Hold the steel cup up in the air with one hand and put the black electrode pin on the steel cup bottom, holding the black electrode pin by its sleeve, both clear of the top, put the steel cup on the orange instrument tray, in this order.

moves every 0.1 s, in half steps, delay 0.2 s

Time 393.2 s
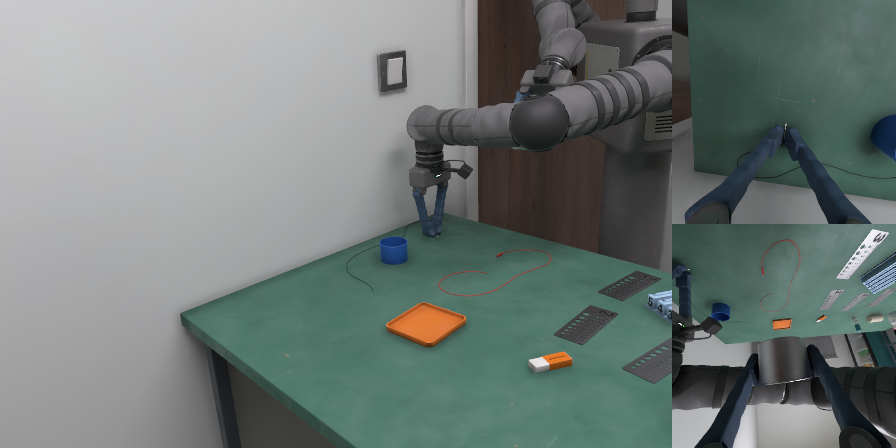C519 R589567555450559436579500438069e622464649 L546628588500600500423500436004e583550514

L511384467504502502500
L516378461504502502500e529428450
L520376454504502502500e535428447
L525378448504500502500e541432444
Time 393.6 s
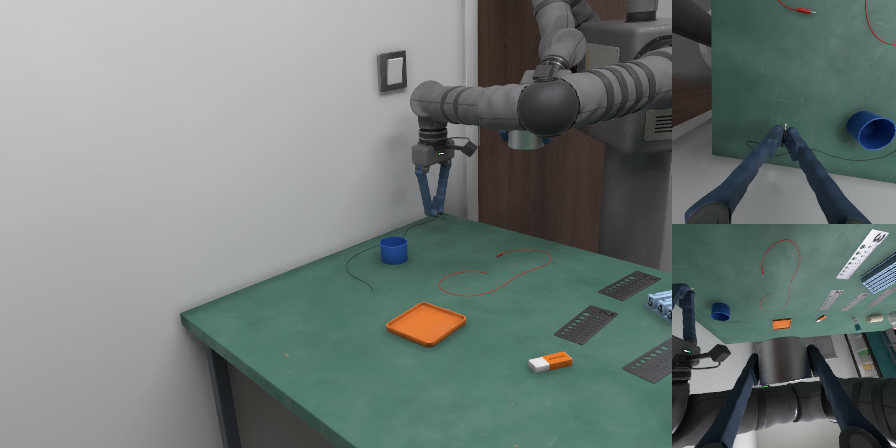C519 R589567555450559436579500438069e622464649 L547610583498600502423500436004e587539506

L527382442506500503500
L532386439506500503500
L536388435506502503500
L543392432504502504500
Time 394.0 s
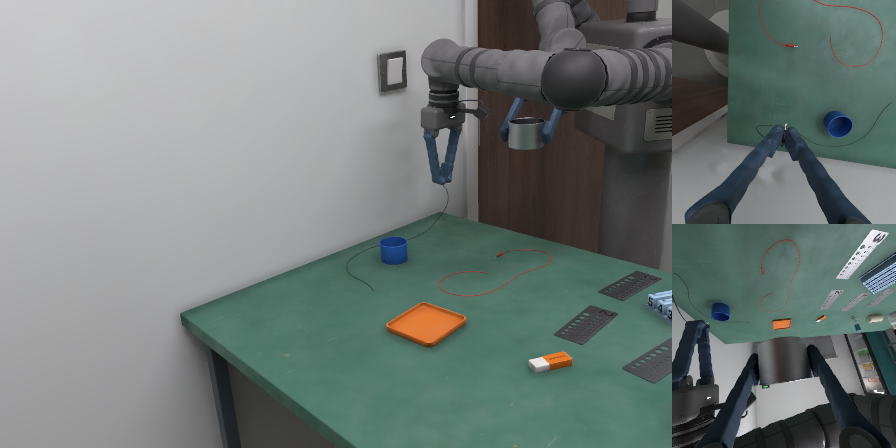C519 R589567555450559436579500438069e621464649 L551589574495600506423500437004e595528495

L549398428504502504500
L555402427506500505500
L563408428506500503500
L574416435508500503500
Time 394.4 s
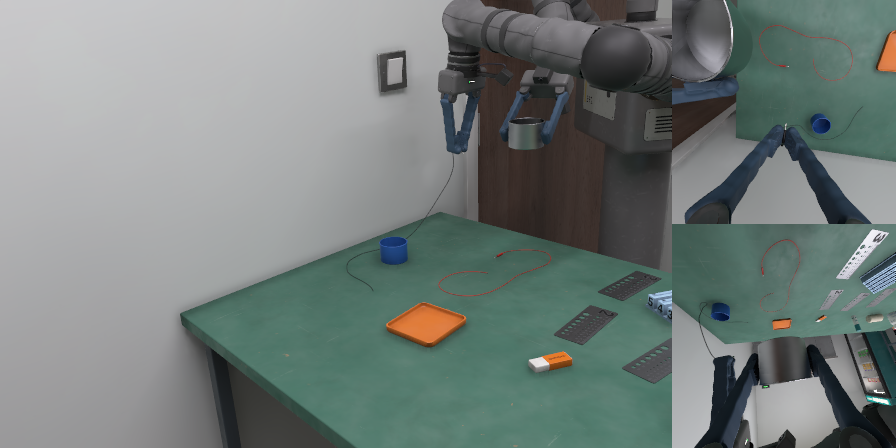C519 R589567555450559436579500438069e621464649 L559570561492599509422499437004e608522484

L589430450508502505500
L601446471509502507500
L596472503507502507500
L582494528508502505500e534502483
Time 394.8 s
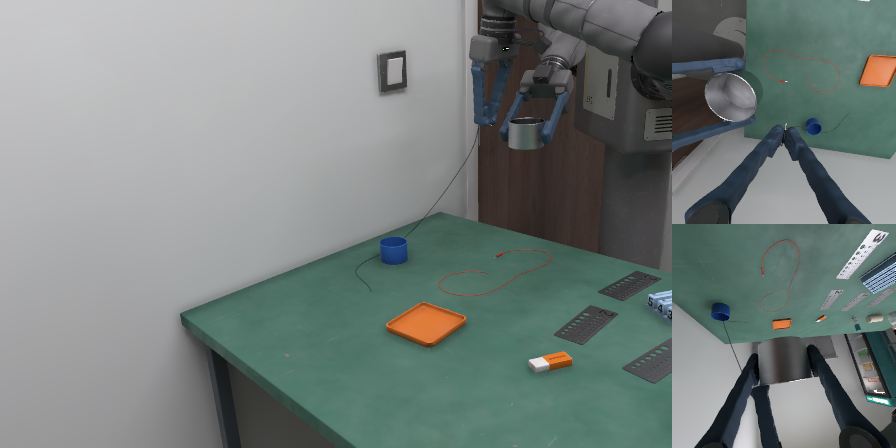C519 R589567555450559436579500438069e621464649 L573555551488598514422500438004e623520474

L560508542
L540512540504500500500
L524508526
L509506513
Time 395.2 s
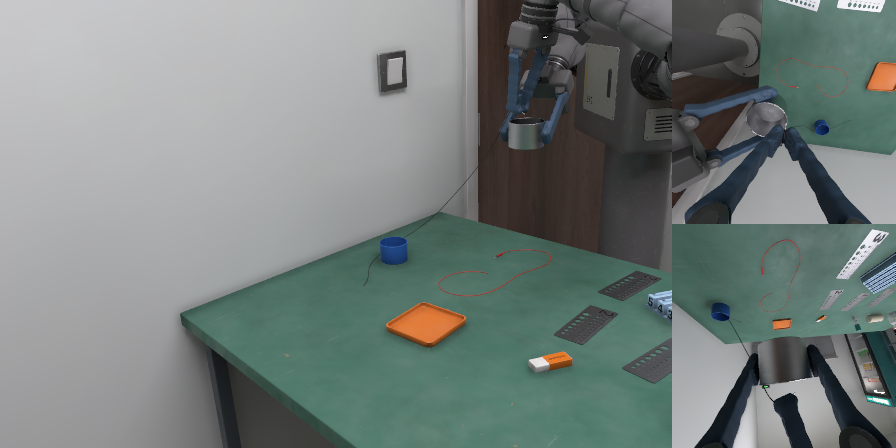C519 R589567555450559436579500438069e622464649 L587553555485597518421499438004e627520472

hold
hold
hold
hold
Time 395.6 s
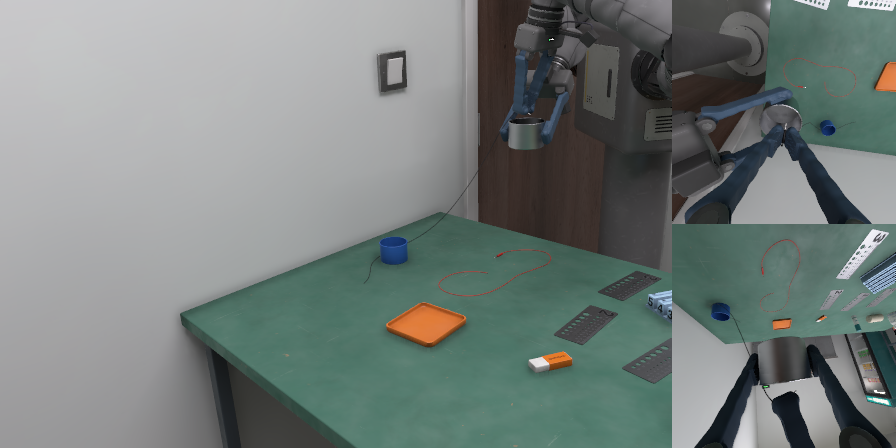C519 R589567555450559436579500438069e622464649 L589554557485597519421500438004e626521472

hold
hold
hold
hold
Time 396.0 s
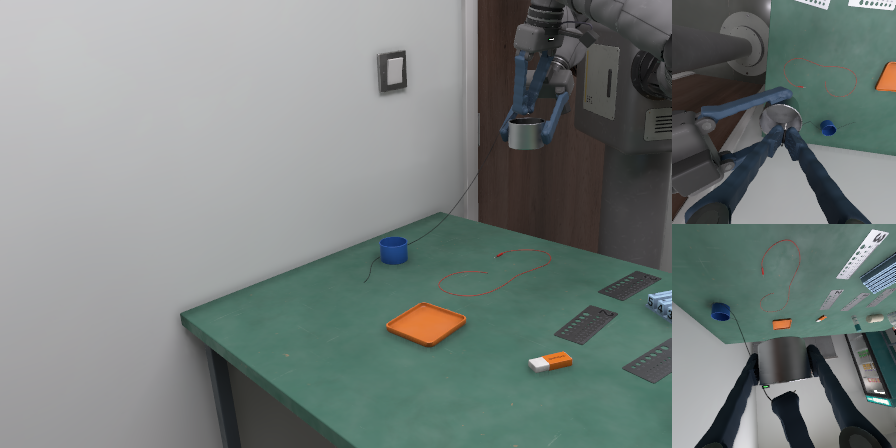C519 R589567555450559436579500438069e622464649 L588554557485597519421500438004e626521472

hold
hold
hold
L502514504
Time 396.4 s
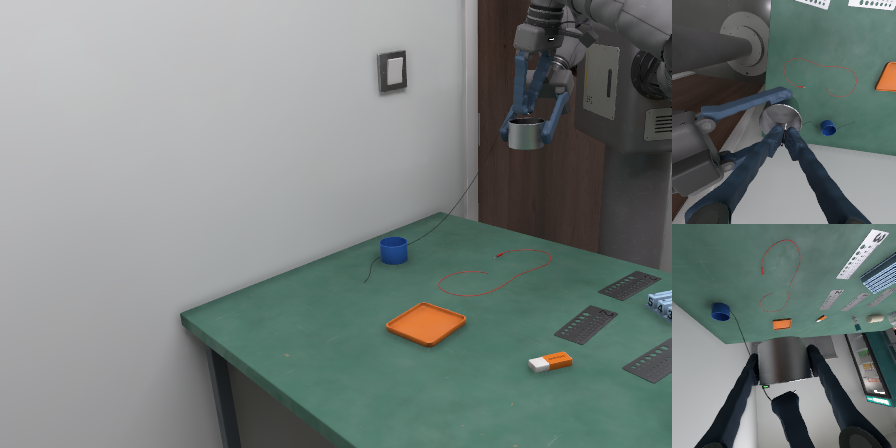C519 R589567555450559436579500438069e622464649 L588554557485597519421500438004e626521472

L503530506
L505544509
L505550507
L504550504
L504548502
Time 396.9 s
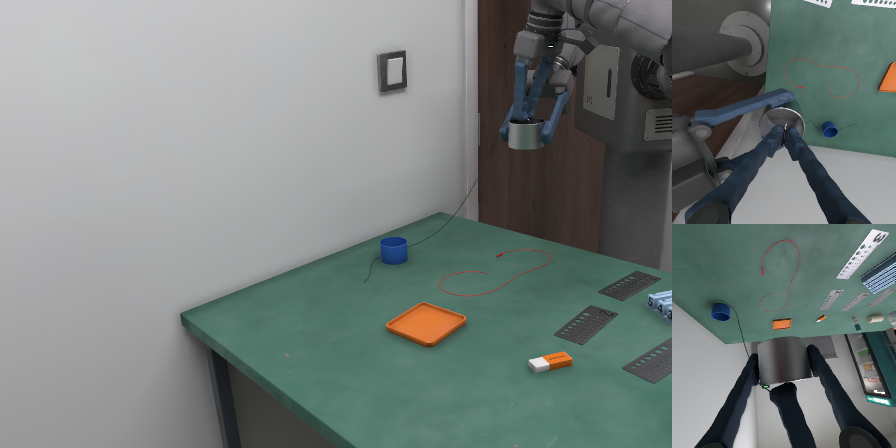C519 R589567555450559436579500438069e622464649 L589560558485597519421500438004e626523471

L502540502
L502532502
hold
L500508500
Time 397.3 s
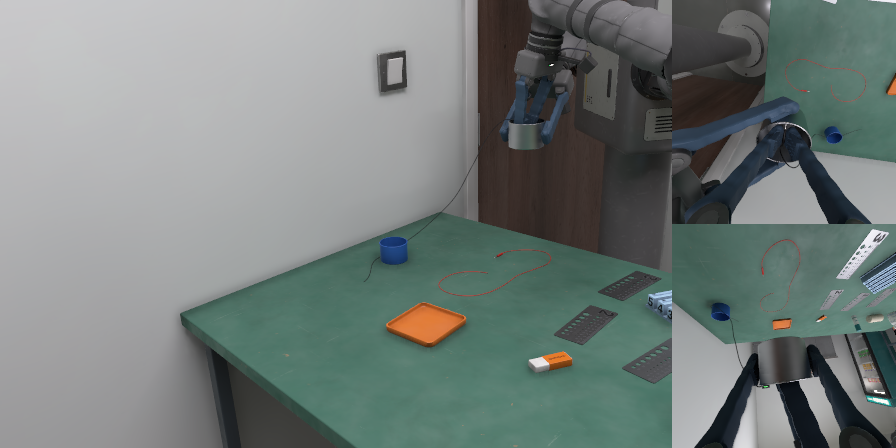C519 R589567555450559436579500438069e622464649 L590568559485597519421500438004e626527470

hold
hold
hold
hold
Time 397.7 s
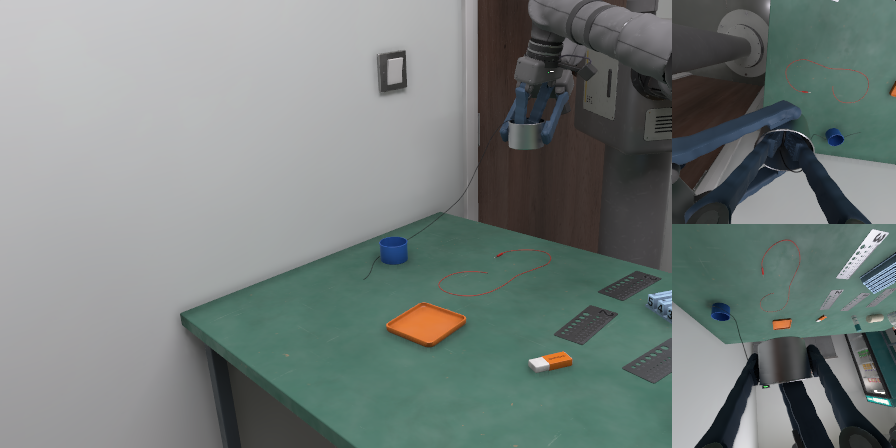C519 R589567555450559436579500438069e622464649 L590570559485597519421500438004e626527470

hold
L500502500
L500504500
L500506500
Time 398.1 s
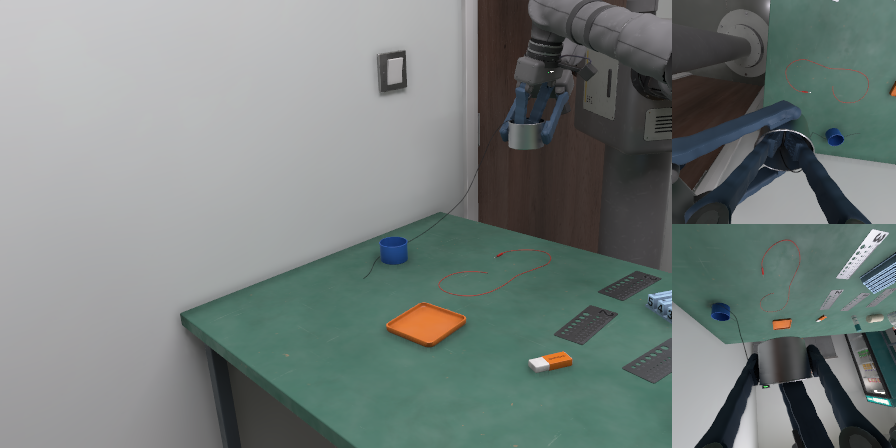C519 R589567555450559436579500438069e622464649 L590570559485597519421500438004e626527470

hold
L500504500
L500504500
L500506500
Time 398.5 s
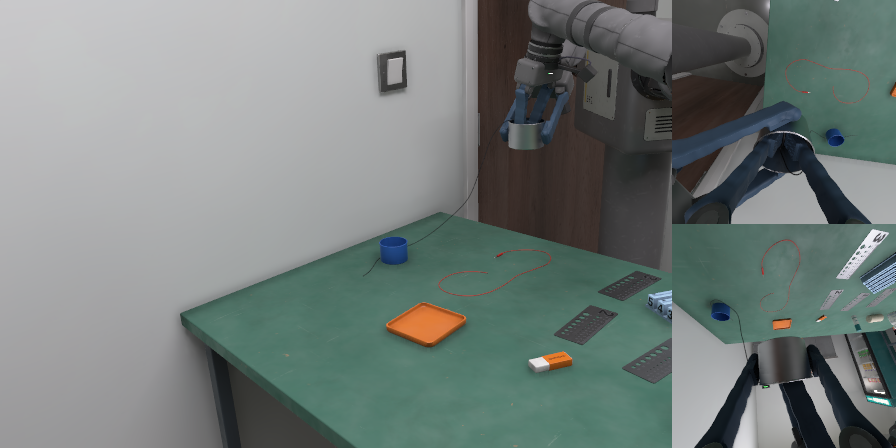C519 R589567555450559436579500438069e622464649 L590570559485597519421500438004e627527470

L500506500
L500506500
R500500500 L500500500
hold
